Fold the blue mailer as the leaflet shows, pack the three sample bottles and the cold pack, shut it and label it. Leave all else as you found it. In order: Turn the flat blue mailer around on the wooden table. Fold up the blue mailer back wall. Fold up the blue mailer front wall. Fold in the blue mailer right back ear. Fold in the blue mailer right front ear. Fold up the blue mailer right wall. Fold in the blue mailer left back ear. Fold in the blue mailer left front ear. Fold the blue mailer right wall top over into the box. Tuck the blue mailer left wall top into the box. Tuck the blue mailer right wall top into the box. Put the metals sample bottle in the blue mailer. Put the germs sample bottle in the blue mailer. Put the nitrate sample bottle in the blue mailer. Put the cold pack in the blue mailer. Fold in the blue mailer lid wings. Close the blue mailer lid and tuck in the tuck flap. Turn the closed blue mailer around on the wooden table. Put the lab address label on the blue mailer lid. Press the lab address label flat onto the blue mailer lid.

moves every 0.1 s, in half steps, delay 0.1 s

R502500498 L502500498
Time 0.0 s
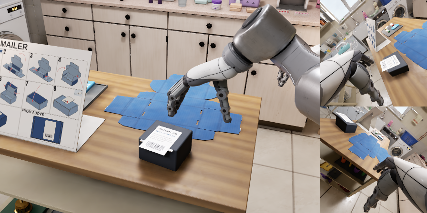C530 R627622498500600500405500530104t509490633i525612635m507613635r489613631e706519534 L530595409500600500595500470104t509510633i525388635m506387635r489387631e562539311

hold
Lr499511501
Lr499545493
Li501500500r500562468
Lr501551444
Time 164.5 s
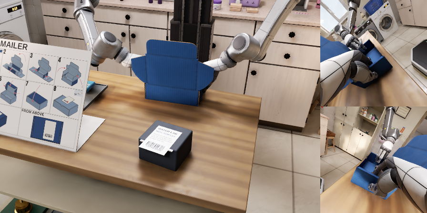C530 R496641538532594510592472473004t517538632i526559634m508558634r489547560e426573610 L547642524491600500594508466003t519447633i525427635m507428634r489454560e622530542

R469506498504504497500t503529487 L465510489500502500500t504470483
Rt503529487i496488495 L481510496500502500500t504469483
R496506503t504529487 Lt504469483
Rt504529487 Lt504469483
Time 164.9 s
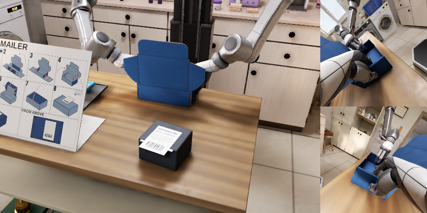C530 R492641537532594509592472471004t517538632i524559634m508558634r489547560e424572611 L542642522491600500593508465003t519447633i525427635m507428634r489454560e618530541

Rt504529487m497486492 Lt504469482
Rt502518494i499492497m498492496 Lt502481491i499509498m499508497
Rt500503499i500499499m500499499 Lt500497499i500502500m500502500
Rt500499500i500501500m502500500 Lt500501500i500499500m500499500
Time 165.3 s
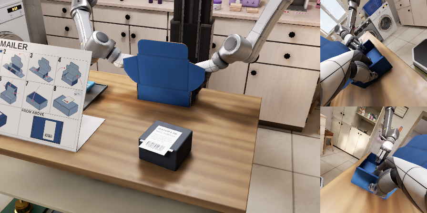C530 R492641537532594509592472471006t516537633i524559634m507559634r489547560e424572611 L542642522491600500593508465005t519448633i525427635m507428634r489454560e618530541

Rm501501500
Ri500501500 Li500499500m500499500
Rt500500499i500501500m501501500 Lt500500499i500499500m500499500
Rt500497499i500504500m501504499 Lt500503499i500496500m500496500
Rt499492500i500509500m501511500r500499502 Lt498513499i500492500m500492500r500501502
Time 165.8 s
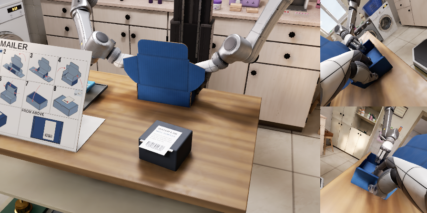C530 R492641537532594510591472471010t516535632i524561634m508560634r489547560e425572610 L542642522491600500593509465009t518451633i525425635m507426634r489454559e618531541

Rt498488502i501513501m500514501r500497508 Lt496522500i500490501m500490501r500502508
Rt499492502m499511502r500498508 Lt497520501i501493500
Rt500498501r500497509 Li501498500m500498501r500501512
Rm499502500r500498509 Li500501500m500501500r500500510
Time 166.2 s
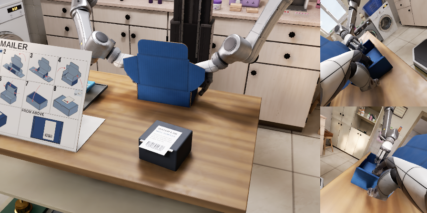C530 R491641537533594509591471471034t514524634i525574635m508575635r489544566e424572611 L542642522491600500593509465041t515472634i525415635m507416635r489456566e618531541

R503510504i500501500r500500508 Li500502500m500502500r500500509
Rr500501508 Li500502500m500502500r500499507
Rr500502508 Li500503500m500503500
Rr500503508 Li500503500m500503500
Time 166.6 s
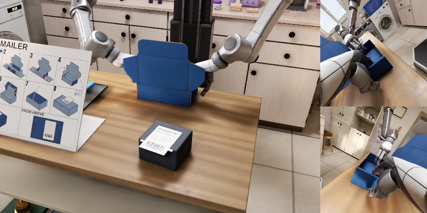C530 R491640537533594509591471470034t515526634i525575635m507576635r489541571e424572611 L542642522491600499593509465041t514474634i526417635m507418635r489457573e619531541

Li500503500m500503500r500499504
Li500503500m500503500
Rr499503506 Lr500499503
Rr499503505 Li500502500m500503500
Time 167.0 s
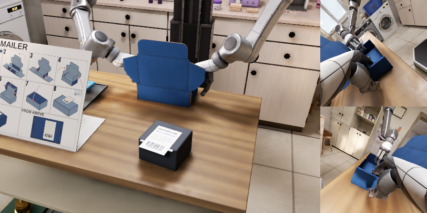C530 R491640537533594508591471470034t515526634i525575635m507576635r489543572e424572611 L542642522490600499593509465036t514474634i525422635m507423635r489457574e619531541

Li500502500r500499502
Li500502500
Rr500502505 Lr500499501
Rr500502504 Li500501500
Lr500499501
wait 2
Rr499501504
Rr499500504e504480481 Lr500500501
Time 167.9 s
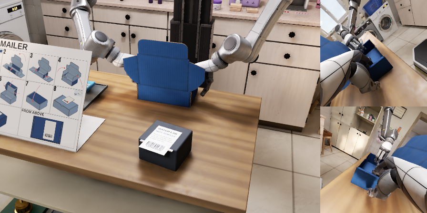C530 R491640537533594508591471470034t515526634i525575635m507576635r489544571e424572611 L542642522491600499593509465034t514474634i525424635m507425635r490456572e618531541

R507512503e497458468
Re497454466 Lr500501501
Re501456467
Re505456466
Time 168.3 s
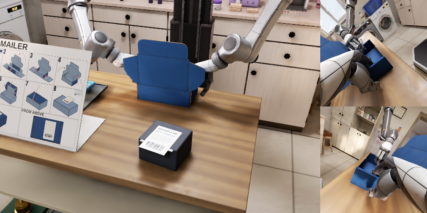C530 R491640537533594509591471470034t515526634i525575635m507576635r489543571e421562606 L542642522491600500593508465034t514474634i525424635m507425635r490457571e618531541

Rr501500505e509456465
Re513458465
Re517458464
Re521460463 Lr499500502
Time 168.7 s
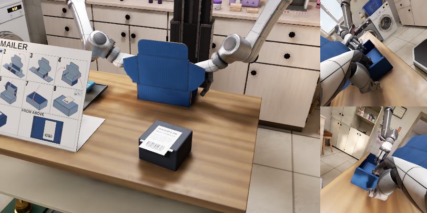C530 R491640537533594509591471470034t515526634i525575635m507576635r490543572e422551599 L542642522491600500593508465034t514474634i525424635m507425635r490457571e618531540

Rr500501504e525460462
Re526468466
hold
Rr499501503
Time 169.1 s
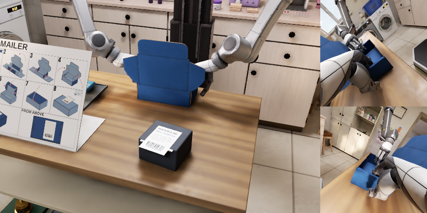C530 R491640537533594509591471471034t515526634i525575635m507576635r490543572e424544594 L542642522491600500593508465034t514474634i525424635m507425635r489457571e618531540

hold
Lr501499502
Rt500499500i500502500m500501500 Lt500501500i500499500m500499500
Rt499496500i500504500m500504500 Lt499504500i500496500m500496500
R505510503
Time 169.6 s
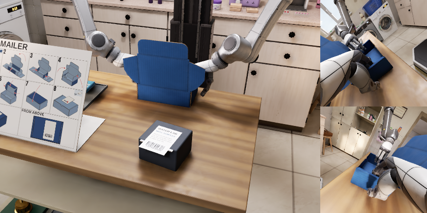C530 R491640537533594509591471471037t514524634i525577635m507577635r489544571e424543594 L542642522491600500593508465037t514476634i525423635m507423635r490456571e618531541

Rr500500504
L502508502
R505506503 L501484504503496493500
R505500503r500500503 L497448507501492487500
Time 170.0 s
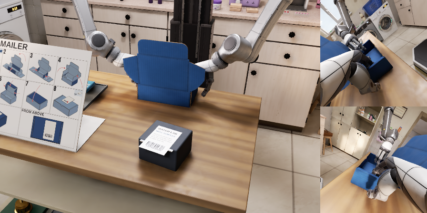C530 R491640537532594509591471471042t514522634i525579635m507580635r489543572e424543594 L542641522493600500594507466042t514478634i525420635m507421635r490456573e618529540

R499464506 L504424507501492487500r500500499
R490418510504500499500 L521420504502494489500
R482418512502518502500r500500498 L542434495503494493500
R478456513503542504500r500500497 L556452486504494497500
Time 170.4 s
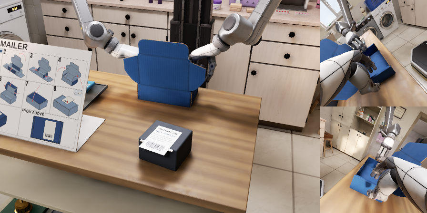C530 R489628538532594509590473465042t514522634i525579635m507580635r489543574e417532597 L547624522500600501596500472042t514478634i525420635m507421635r490456572e620510541

R472484514503556504500 L549470482509484502500e540484514
R467492517503558504500 L533484481517468505500e546512515
R463496518503560505500 L525492481523460503500e542522514
R461498518503560505500 L523496481523458503500e533520512
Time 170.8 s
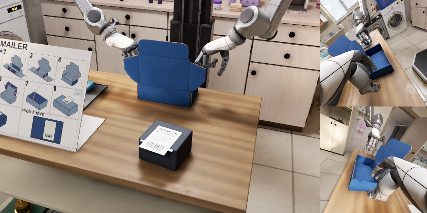C530 R482625541530595498567478429042t514522634i525579635m507580635r489543571e403536615 L555619518497599512600504493042t514478634i525420635m507421635r490456572e630510544

R457500517503560505500 L523498481522456506500e527510511
R453502512503560505500 L522498479522456506500e527512511
R438504507501560506500 L522498479522456506500e527510513
R420508500502560508500 L524498479522456506500e527512513
